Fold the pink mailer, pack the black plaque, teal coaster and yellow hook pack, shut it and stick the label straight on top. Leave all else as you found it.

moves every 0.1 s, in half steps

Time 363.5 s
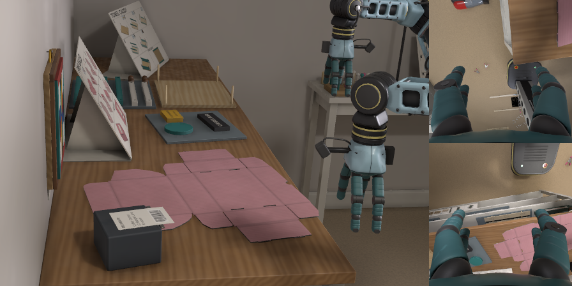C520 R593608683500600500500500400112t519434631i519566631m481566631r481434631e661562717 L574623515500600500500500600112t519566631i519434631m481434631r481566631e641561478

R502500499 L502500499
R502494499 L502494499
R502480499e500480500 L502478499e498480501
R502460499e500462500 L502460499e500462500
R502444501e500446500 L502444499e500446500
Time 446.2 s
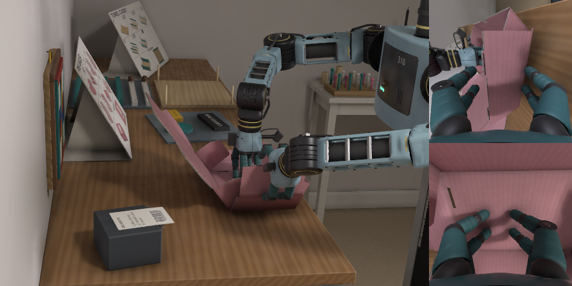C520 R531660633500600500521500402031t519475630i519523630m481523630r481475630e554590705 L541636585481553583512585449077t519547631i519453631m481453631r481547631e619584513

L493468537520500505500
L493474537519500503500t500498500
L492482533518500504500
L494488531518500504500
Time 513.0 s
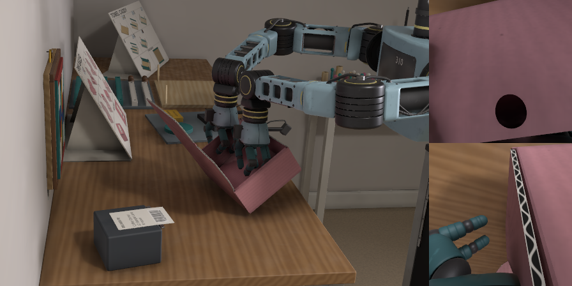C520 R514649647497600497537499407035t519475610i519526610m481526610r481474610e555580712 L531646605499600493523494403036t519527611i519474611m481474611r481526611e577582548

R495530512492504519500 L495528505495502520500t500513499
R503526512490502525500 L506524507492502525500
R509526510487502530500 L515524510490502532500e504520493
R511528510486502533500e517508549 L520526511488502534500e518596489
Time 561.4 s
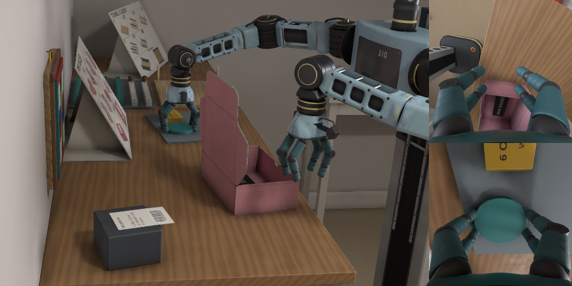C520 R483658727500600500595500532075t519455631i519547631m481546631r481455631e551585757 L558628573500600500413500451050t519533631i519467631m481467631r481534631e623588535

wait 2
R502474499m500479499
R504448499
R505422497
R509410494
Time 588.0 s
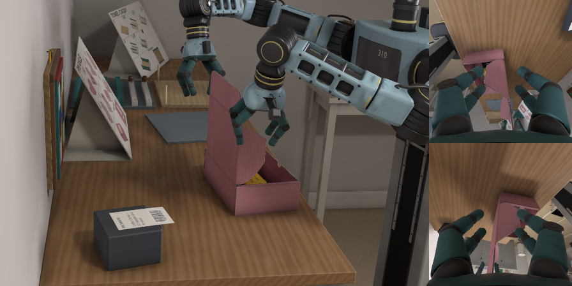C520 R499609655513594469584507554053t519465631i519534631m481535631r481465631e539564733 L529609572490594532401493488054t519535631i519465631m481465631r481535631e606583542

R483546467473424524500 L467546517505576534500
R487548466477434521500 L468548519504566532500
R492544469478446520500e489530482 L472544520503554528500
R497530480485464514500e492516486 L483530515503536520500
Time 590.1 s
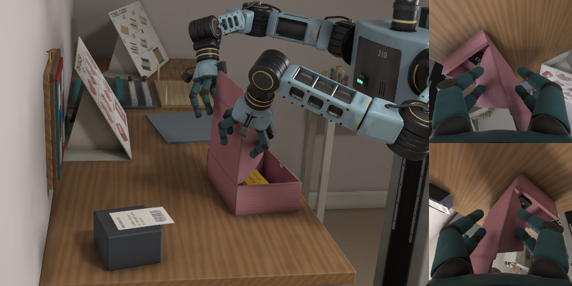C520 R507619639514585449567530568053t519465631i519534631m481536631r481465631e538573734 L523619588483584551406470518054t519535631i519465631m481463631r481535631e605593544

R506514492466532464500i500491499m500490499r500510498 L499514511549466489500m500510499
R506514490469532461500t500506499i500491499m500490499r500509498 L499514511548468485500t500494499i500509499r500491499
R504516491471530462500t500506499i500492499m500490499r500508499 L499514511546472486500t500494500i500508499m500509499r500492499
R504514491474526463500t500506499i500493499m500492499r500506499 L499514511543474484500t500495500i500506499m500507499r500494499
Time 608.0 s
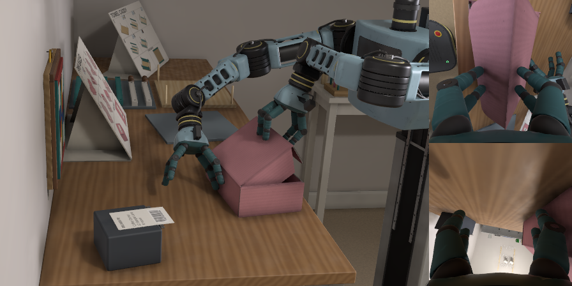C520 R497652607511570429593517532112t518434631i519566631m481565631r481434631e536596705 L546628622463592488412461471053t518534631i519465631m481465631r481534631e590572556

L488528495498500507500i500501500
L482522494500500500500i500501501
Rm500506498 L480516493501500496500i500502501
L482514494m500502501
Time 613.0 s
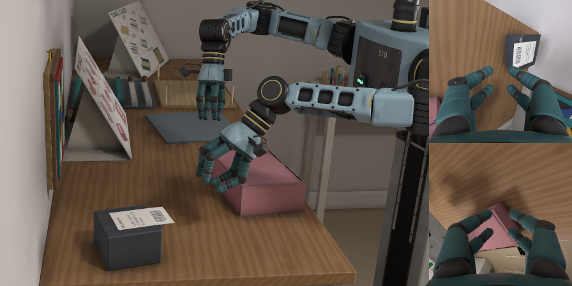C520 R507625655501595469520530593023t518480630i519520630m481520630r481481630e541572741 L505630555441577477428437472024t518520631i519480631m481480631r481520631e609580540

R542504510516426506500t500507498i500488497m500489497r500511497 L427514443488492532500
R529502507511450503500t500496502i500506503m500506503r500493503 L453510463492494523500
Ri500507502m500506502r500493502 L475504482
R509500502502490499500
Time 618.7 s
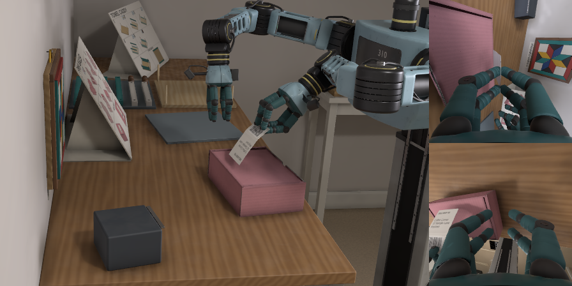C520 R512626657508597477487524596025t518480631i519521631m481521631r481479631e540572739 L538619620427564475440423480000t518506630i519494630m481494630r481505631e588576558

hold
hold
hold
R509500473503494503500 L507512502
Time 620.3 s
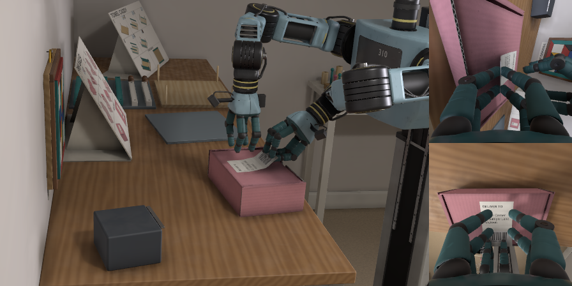C520 R526632618501600500469500595025t518479631i519521631m481521631r481479631e537569694 L545638622427564476440423480000t518506630i519494630m481494630r481506631e584579563

hold
R507502494 L502504501
hold
hold
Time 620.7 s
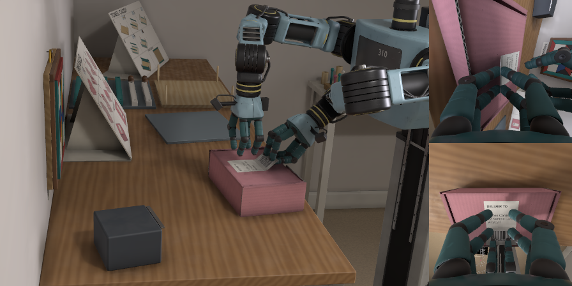C520 R527632616500600500469500595025t518479631i519521631m481521631r481479631e538569691 L545639622427564476439423480000t518506630i519494630m481494630r481506631e583580564

hold
R507512502
R512526505
R514538507
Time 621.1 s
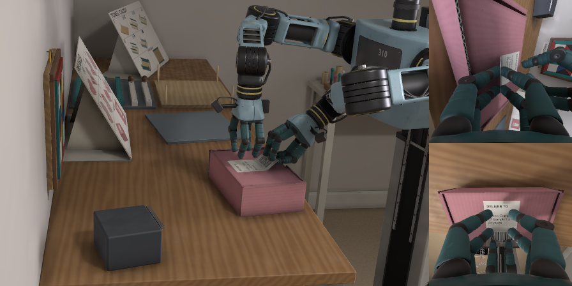C520 R528635616500600500469500595025t518479631i519521631m481521631r481479631e538570691 L545639622427564476439423480000t518506630i519494630m481494630r481505631e584580564

R514542507
R512540505
R509536504
R507528502
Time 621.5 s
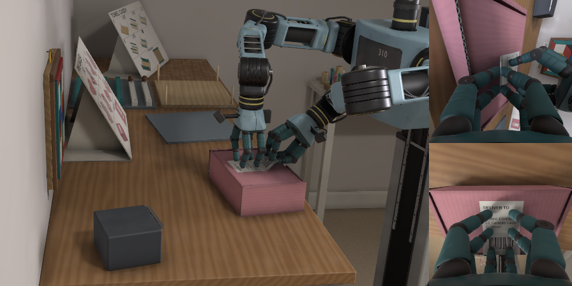C520 R529641617500600500469500595025t518479631i519521631m481521631r481479631e538572692 L545639622427564476439423480000t518506630i519494630m481494630r481505631e584580564

R505522503
hold
R503514503t500499500 Lt500493497i500509495m500509496r500488494
Rt500498500 Lt500498499i500503499m500503499r500496498
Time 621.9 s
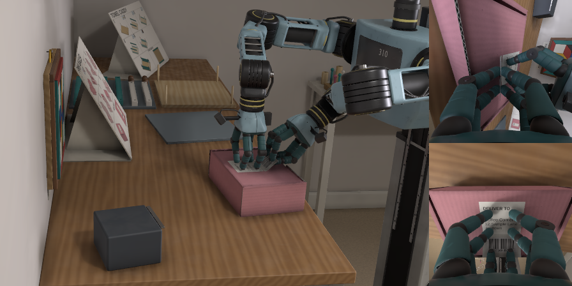C520 R529642617499600499469500595025t518480631i519521630m481521631r481479631e537573692 L545639622427564476439423480000t518506630i519494630m481494630r481506631e584580563

L502496501t500501500i500499500m500499500r500501500
Rt500498501i500500501 Lt500503500i500497500m500497500r500503500
Lt500505500i500495500m500495500r500505500
Rt500501500i500498500m500497499r500504499 Lt500507500i500493500m500492500r500508500
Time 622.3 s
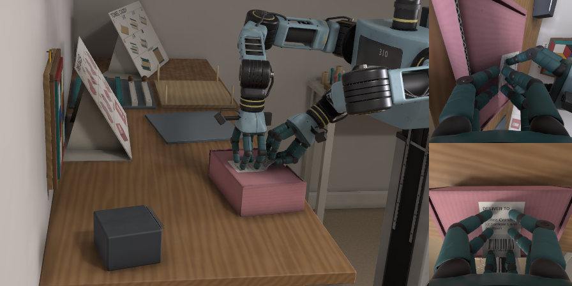C520 R529642617499600500469500595025t518480630i519521630m481521631r481479631e538573692 L546639622427564476439423480003t518510631i519491631m481490631r481509631e584579563

Rt500504499i500492498m500492498r500509498 Lm500492500
Rt500506499i500490498m500489497r500511497 Lm500493500
Rm500492498 Lr500502500
Rt500504500i500495499m500497499r500503499 L501498502
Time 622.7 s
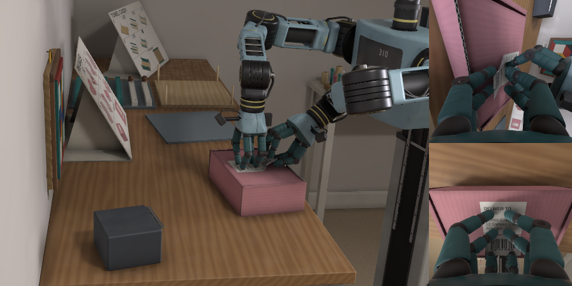C520 R530642616499600499469501595013t519483629i519513629m481512628r481489628e538573692 L546639622427564476439423480013t518515631i519486631m481482631r481514631e584580563

Rt500501501i500501501m500502501r500498501 L501496502
Rt500495502i500509503m500510503r500490503 Lm500500499
L502494501m500501499
Rt500494503i500509503 L505496503m500502499e499488498
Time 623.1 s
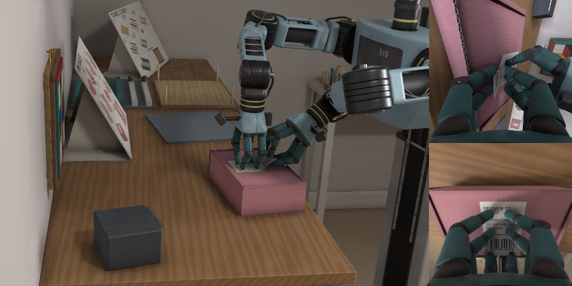C520 R530642617499600499469501595017t519482630i519515629m481517630r481482630e537573692 L545639622427564476439423480013t518515631i519485631m481482631r481515631e584579563

Rt500494502i500510502 L507496504m500503500e497480503
Rt500494502i500510502m500505501r500496501 L512496507e494474508
Rt500493502i500511502 L519496508m500503500e493476512
Ri500510502m500505501 L521496509m500503499
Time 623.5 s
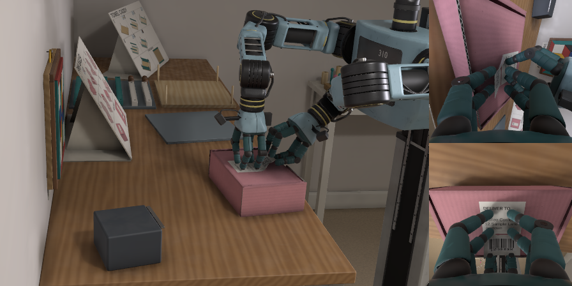C520 R530642617499600499469501595022t519480630i519519630m481521631r481480631e537573692 L546639622427564475440423480013t518515631i519485631m481483632r481515631e583576565

Rt500493502i500510502r500497500 L527496509m500504498
Rt500494502i500508502 L530494511501502498500e496490509
Rt500494502m500501500r500499500 L534492512502502493500m500504498e498484507
Rr500501500 L535486514503502489500m500504498e500474506
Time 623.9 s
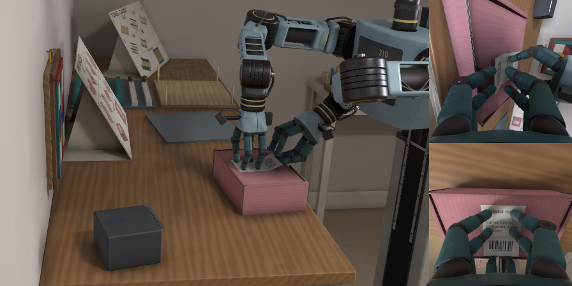C520 R530641617499600499469500595029t518478631i519524631m481523631r481478631e537573692 L551638624428565476438424480013t518515631i519485631m481486631r481515631e582575566

Ri500504502m500499500 L530482511504502484500m500501499e505470497
Ri500503502m500498500 L522478505508500477500m500500501e516472481
R501512502 L516472500511500470500m500499501
R501502502t500496502i500503502 L514464490513498463500
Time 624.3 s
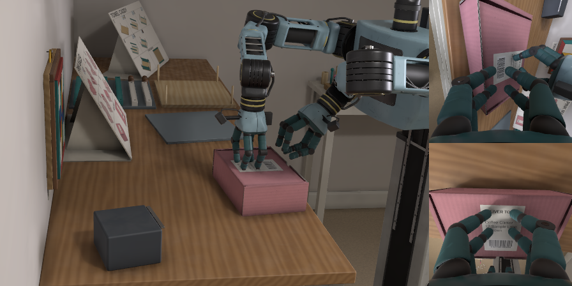C520 R530641617499600499469500595029t519478631i519523631m481521631r481479631e538573692 L555634625436574479430433477013t518515631i519485631m481486631r481515631e584570565

R505494503i500503502 L510460483513500457500t500507500i500493500m500493500r500507500
R523492508i500503502 L508460469513500457500t500518500i500481500m500481500r500519500
R545492515t500497501i500502501 L509462454513500457500t500522500i500477500m500477500r500523500
R563494520t500499500i500499500 L509464431514500461500t500517500r500518500
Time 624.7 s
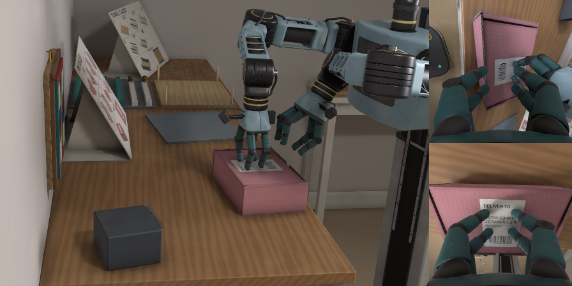C520 R533641618500600500469500595034t519475633i519525633m481521631r481479631e537573693 L556629619455588485416453473047t518532631i519469631m481469631r481531631e591568555

R568496523t500503499i500497499 L509466411514500461500
R552504517t500504498i500496498 L507470395513500463500
R532512512 L507474384512500466500
R519520508t500502499 L502478373510498468500r500512501e604510441
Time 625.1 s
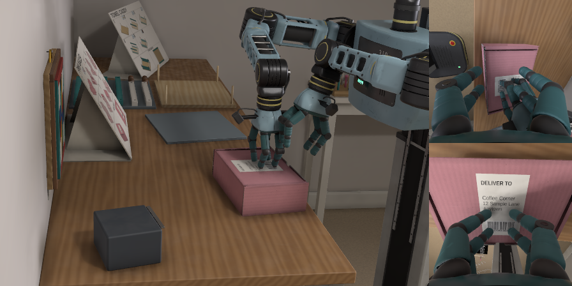C520 R541641621501600500469500595027t519478631i519522631m481521631r481479631e537572695 L558624603473596492409472470059t518538631i519462631m481462631r481534631e607569542

R507520504 L508480367510498468500
L513480360509498471500r500503500
R503516503 L514480358507500471500
L512484366506500476500r500499500
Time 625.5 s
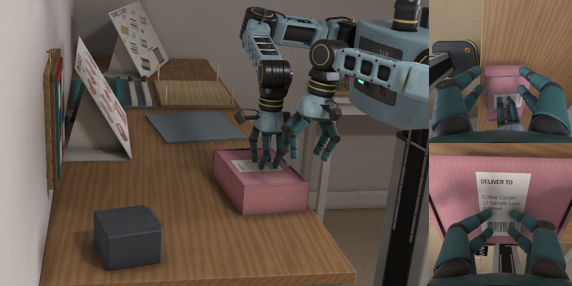C520 R541642621499600499469500595027t519479631i519522631m481521631r481479631e537572696 L560621582489599497406488469060t518538631i519462631m481462631r481539631e623571535

Ri500499501 L511488385505500478500
L509492423
hold
Ri500498501 L502498485
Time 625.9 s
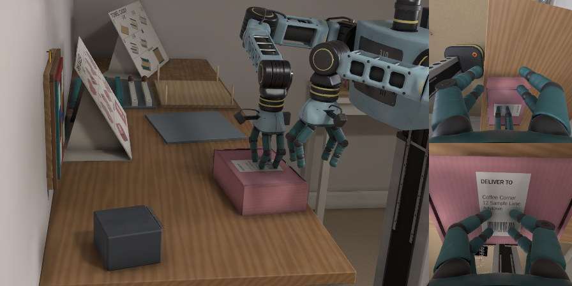C520 R541642621499600500469500595027t519479631i519522631m481521631r481479631e537572696 L562620570496600500405496469060t518538631i519462631m481462631r481538631e630573533

hold
Rt499501501
hold
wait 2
L497500503
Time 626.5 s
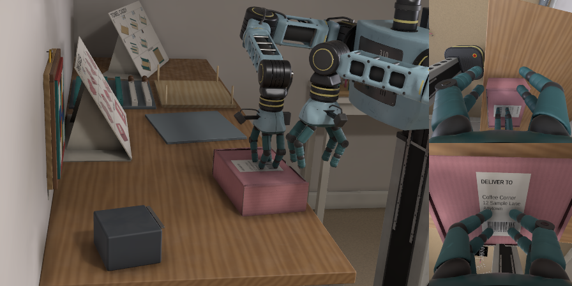C520 R541642621498600499469500595026t519479631i519522631m481521631r481479631e537572696 L562620569496600499405496469060t518538631i519462631m481462631r481538631e630573533

L495500503
Ri500497501
hold
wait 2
R502494506t499488500i500510500m500512500r500488500
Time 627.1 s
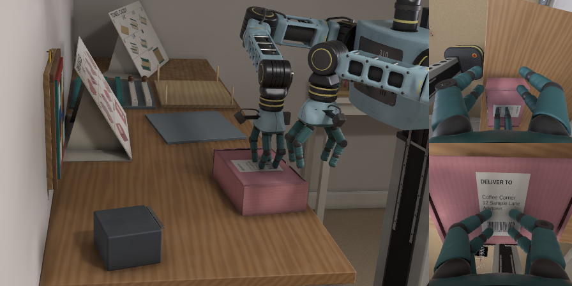C520 R541642621498600499469500595026t519479631i519521631m481521631r481479631e537572696 L561620569496600499405496469060t518538631i519462631m481462631r481538631e629573534

R498470509t499479499i500519500m500517500r500483500
R497448511t500477499i500522500
R496430518t500488499i500514499
R492434533500506500500t501499500i500504499
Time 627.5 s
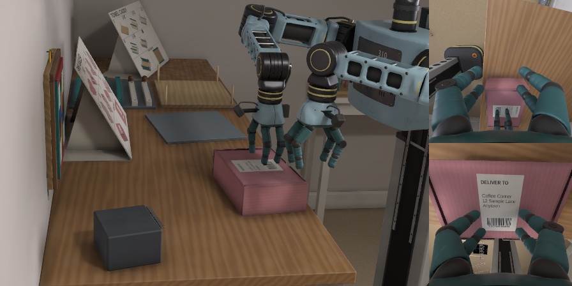C520 R541636622500600500469500595065t518458631i519539632m481536631r481464631e537569698 L561620569496600499405496469060t518538631i519462631m481462631r481538631e630573534

R487444553500516500500t500504501
R474454583501530502500i500498500e496470580
R466462613501544502500t500502500e500472608
R458466637501556502500e506476633 L501498504
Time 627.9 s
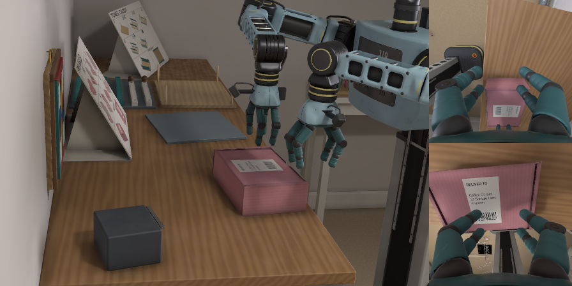C520 R537628632499600500481500598061t518461631i519539631m481538631r481462631e536564709 L561620569496600499405496469060t518538631i519462631m481462631r481538631e630573534

R456468654499564502500e517486649
R455472659499566502500e528496652
R457474656499566502500e538504645
R462478638500558500500e543506623
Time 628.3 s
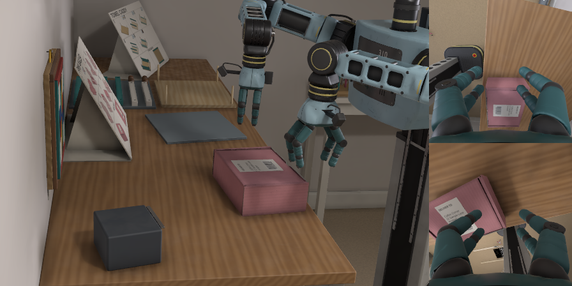C520 R530623656497600498515502599060t518462631i519538631m481538631r481462631e540563733 L561620570496600499405496469060t518538631i519462631m481462631r481538631e630573533

R468482614500548500500
R479490576502532499500
hold
R496498518
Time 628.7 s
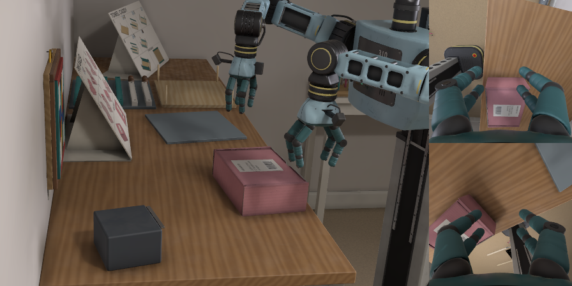C520 R526621670497600498536503593060t518462631i519538631m481538631r481462631e545564746 L561620570496600499405496469060t518538631i519462631m481462631r481538631e630573534

hold
hold
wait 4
R500500500
hold
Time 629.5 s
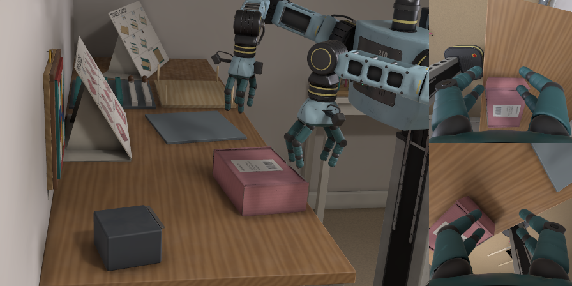C520 R525621671497600499537502593060t518462631i519538631m481538631r481462631e545564746 L561620570496600499405496469060t518538631i519462631m481462631r481538631e630573534

hold
hold
hold
hold
